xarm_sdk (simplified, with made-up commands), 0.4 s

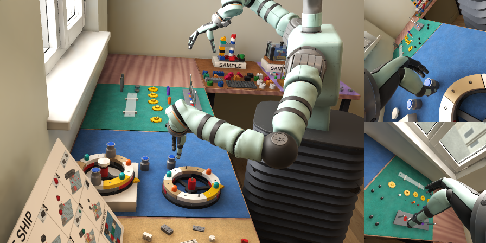R 447 -107 1056, 0 0 -100, 100 0 0, 81, tips 13 -10 103, 18 89 104, 3 90 105. L 406 333 821, -1 0 -100, -37 93 0, 36, tips 12 -15 104, 18 -64 105, 3 -63 105. Base. Camera 162 1348 1428, 21 -88 -43, -96 -26 8
right.set_servo_cartesian([447.2, -107.4, 1055.9, -179.9, 0.1, 90.0])
right.set_gripper_position(850)
right.move_thumb(12.6, -10.3, 103.3)
right.move_index(17.8, 89.0, 104.3)
right.move_middle(3.4, 89.6, 105.3)
left.set_servo_cartesian([405.9, 332.9, 820.8, 179.8, -0.3, -158.1])
left.set_gripper_position(383)
left.move_thumb(12.2, -14.6, 104.1)
left.move_index(17.7, -63.7, 105.1)
left.move_middle(2.9, -63.4, 105.2)
base.move(0.0, 0.0, 0.0)

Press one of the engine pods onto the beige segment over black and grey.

right.set_servo_cartesian([446.9, -107.6, 1055.7, -179.9, 0.0, 90.0])
left.set_servo_cartesian([424.8, 326.9, 815.8, 180.1, 0.0, -160.1])
left.set_gripper_position(396)
left.move_thumb(12.3, -13.7, 104.1)
left.move_index(17.8, -64.2, 105.1)
left.move_middle(3.7, -64.7, 105.0)
base.move(-0.1, 0.0, 0.0)
